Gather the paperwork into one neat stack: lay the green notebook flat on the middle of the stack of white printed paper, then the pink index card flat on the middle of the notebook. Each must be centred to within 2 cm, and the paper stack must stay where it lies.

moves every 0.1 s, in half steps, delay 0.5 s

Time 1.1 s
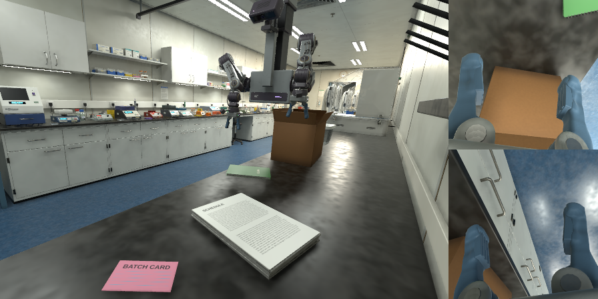C513 R516542578500600500419500559072e502441614 L589516509500600500419500559072e605422557

hold
B502499503
B506496509
B512492518
B518489528
B524485538
B530482547
B535479555
B540477562
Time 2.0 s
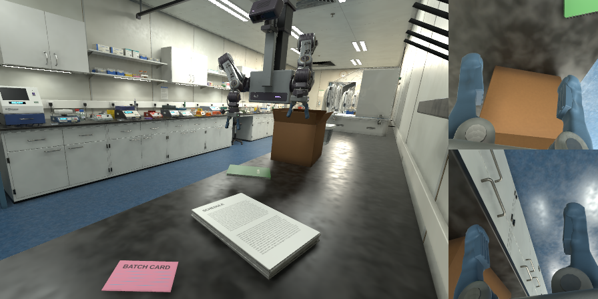C513 R516542576500600500418500558072e502441613 L589516508500600500418500558072e605422556

B544475568
B548473574
B551471578
B553470582
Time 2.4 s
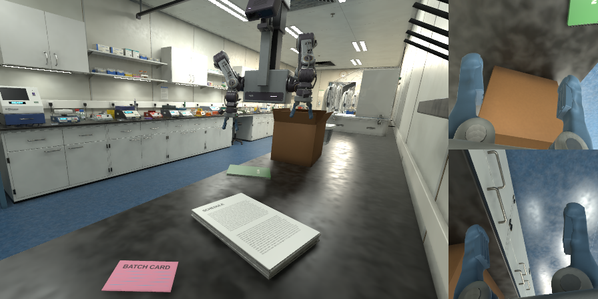C513 R512542563500600500412500548072e495441600 L593516505500600500412500548072e603422554

B555469584
B556469586
B556469585
B555470584
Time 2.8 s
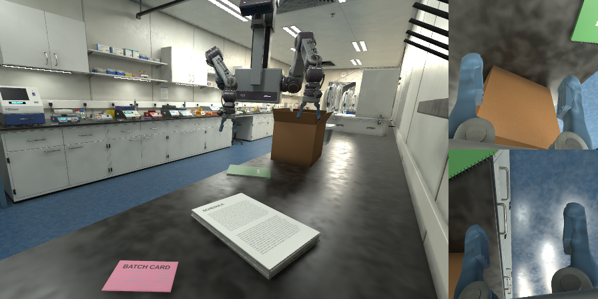C513 R509542541500600500404500529072e485441574 L600516499500600500404500529072e601422550

B553471582
B551472579
B548473574
B545474569
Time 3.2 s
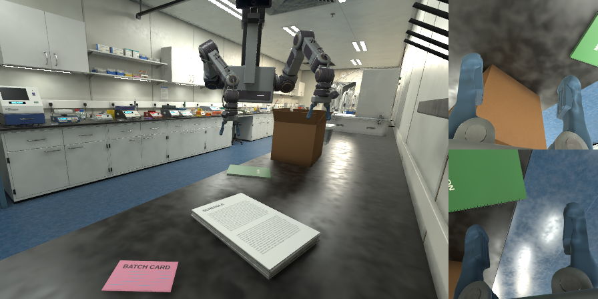C513 R511542513500600500400500505072e480441540 L610516495500600500400500505072e598422545

B541476563
B536479556
B530482547
B524485539
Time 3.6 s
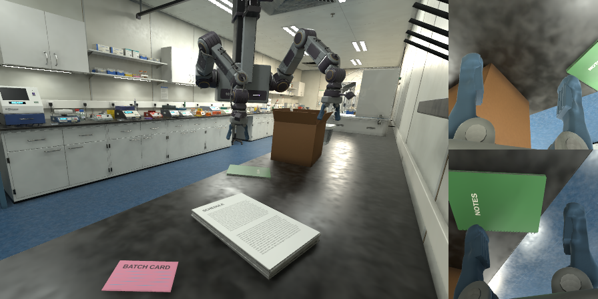C513 R520542487500600500402500482072e484441506 L620516493500600500402500482072e597422539

B518488530
B513492520
B507496510
hold
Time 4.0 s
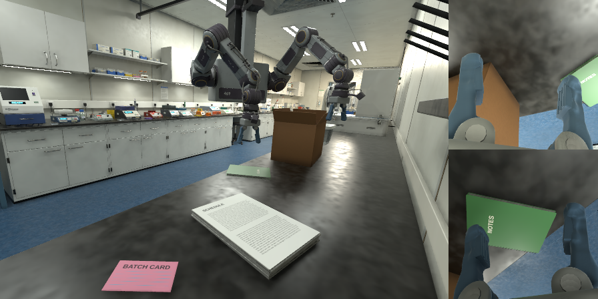C513 R530542470500600500406500465072e492441481 L628516493500600500406500465072e597422534

hold
hold
hold
R500502502500498500500
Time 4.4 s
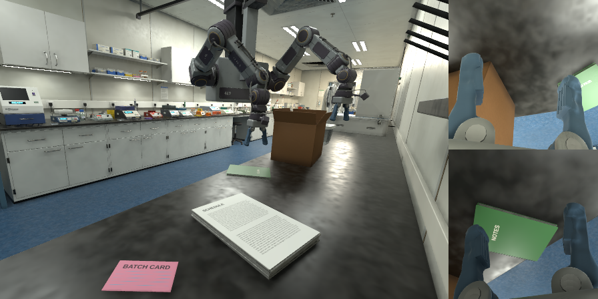C513 R536542463500600500409500458072e497441469 L632516493500600500409500458072e598422531

R498508516498486498500
R495520536496468494500
R492536566494440490500
R487550592492418486500
R485558610493402482500
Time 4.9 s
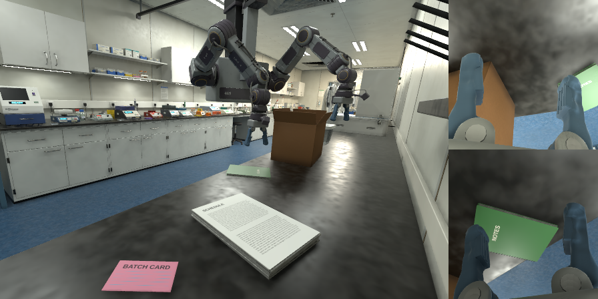C513 R536542463500600500409500458072e498441469 L632516493500600500409500458072e598422531

R485560616493398482500
R485560616493398482500
R487558614491400482500
R489560604493408482500e542578503
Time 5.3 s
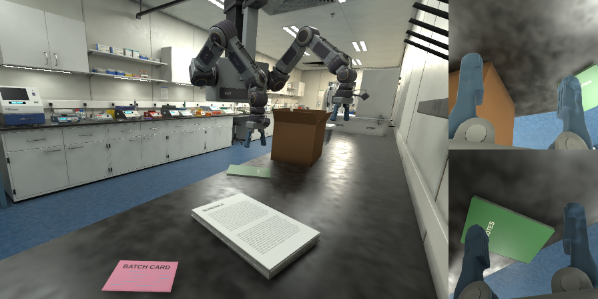C513 R535545468503600498418501443072e499441469 L632516493500600500409500458072e598422531

R497562592492422484500e522598487
R512568564496448490500e510606482
R525570537498472494500e502602484
R528560517e498580490
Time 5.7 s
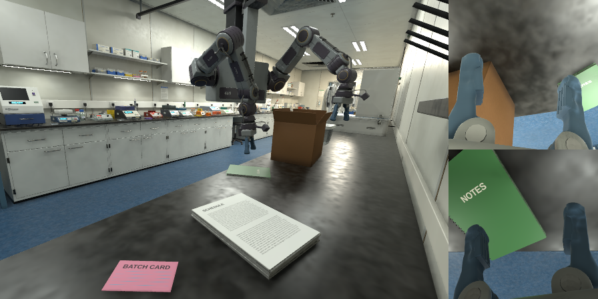C513 R533555487514599498464504407072e506446471 L632516493500600500409500458072e598422531

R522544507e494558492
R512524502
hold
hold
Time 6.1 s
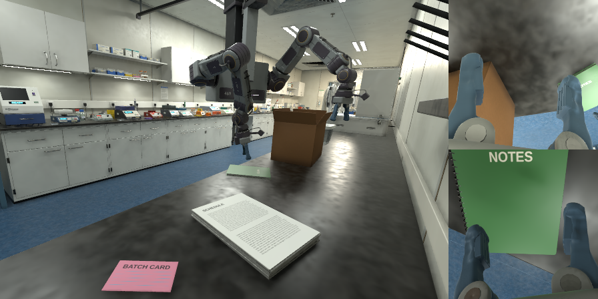C513 R532566504523597503512500401072e512461470 L632516493500600500409500458072e598423531

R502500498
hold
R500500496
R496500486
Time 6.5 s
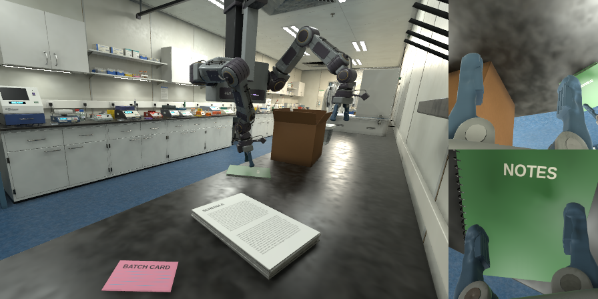C513 R536575506524597504517500401072e512473469 L632516493500600500409500458072e598423531

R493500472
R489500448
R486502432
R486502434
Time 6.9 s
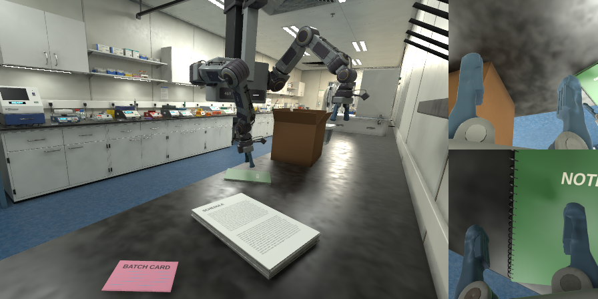C513 R537576506524597504517500401072e512473469 L632516493500600500409500458072e598423531

R487500448
R493500470
hold
R500500496
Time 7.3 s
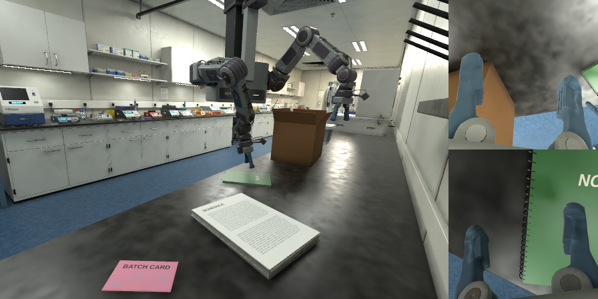C513 R536576502524597504517500401072e509472467 L632516493500600500409500458072e598423531

hold
hold
R500500494498500502500
R498500484
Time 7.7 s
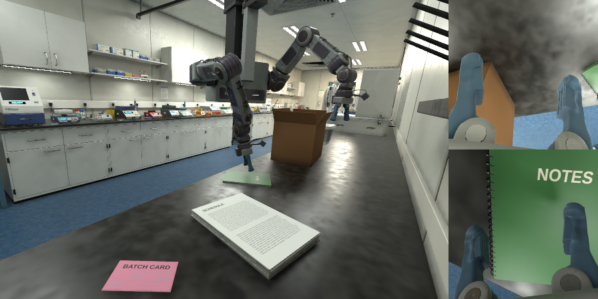C513 R534576492524597504517500401072e504470464 L632516493500600500409500458072e598423531

R499502472
R497502462
R497502464
R497500472
R498500484
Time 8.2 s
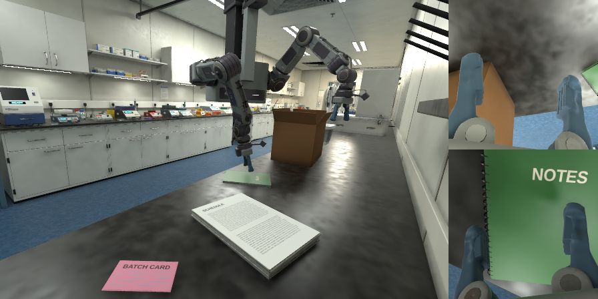C513 R534576491524597504517500401072e504469464 L632516493500600500409500458072e598423531

hold
hold
hold
hold
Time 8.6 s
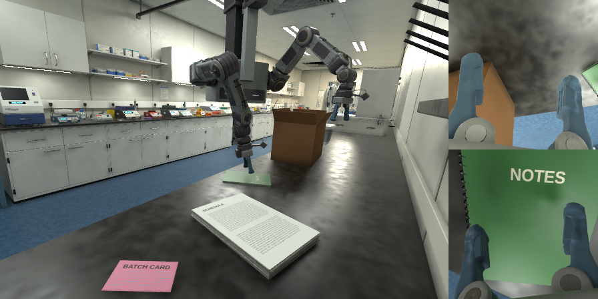C513 R533576485523597504517500401072e502468463 L632516493500600500409500458072e598423531

R500504500
R500508502
R500512502500498498500
R500514502
R500514500
R502514500
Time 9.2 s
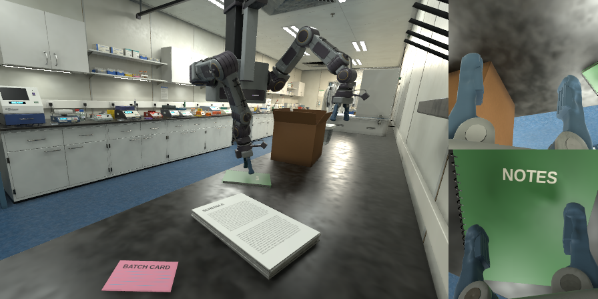C513 R533576484523597504517500401072e501468462 L632516493500600500409500458072e598423531

R502514500
R500514500
R500514500
R500514500
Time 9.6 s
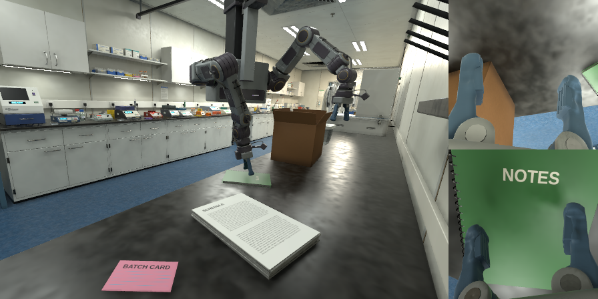C513 R533578484524597504517500402072e501470462 L632516493500600500409500458072e598423531

R500514500
R500514500
R500514500
R500514500
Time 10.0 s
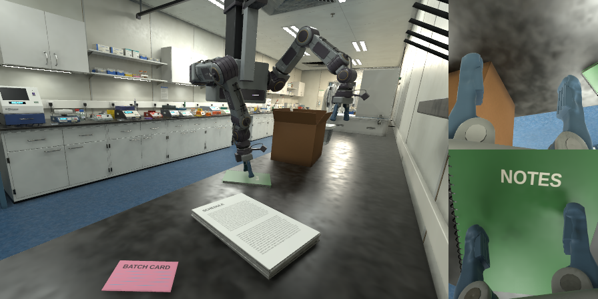C513 R533580484524597504518500402072e501472462 L632516493500600500409500458072e598423531

R500500500
hold
hold
hold
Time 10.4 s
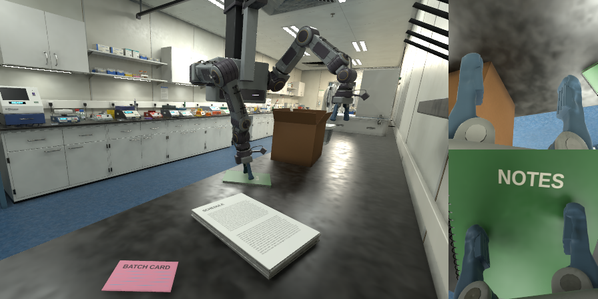C513 R533583484524597504518500402072e502474463 L632516493500600500409500458072e598423531

hold
hold
R500504502
R500508502
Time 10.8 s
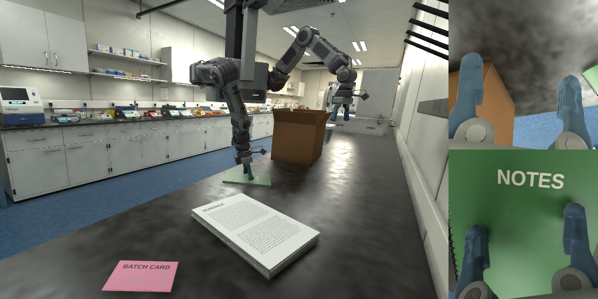C513 R533583484524597504518500402072e502474463 L632516493500600500409500458072e598423531

hold
hold
R500508502
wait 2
B500496497
B499484488
B497467476
B496453467
